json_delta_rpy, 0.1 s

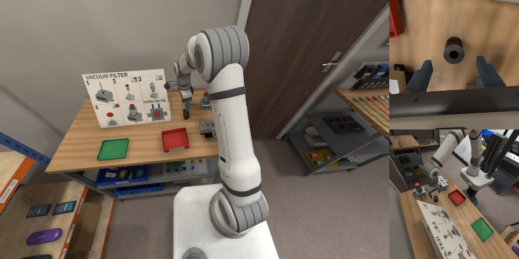R 608 142 105, 0 0 -100, 97 24 0, 70. Camera -2 143 657, 61 -5 -79, -9 -100 0

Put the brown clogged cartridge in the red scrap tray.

{"arm": {"position": {"x": 0.0, "y": 0.0, "z": -9.5}, "grip": 0.52}}
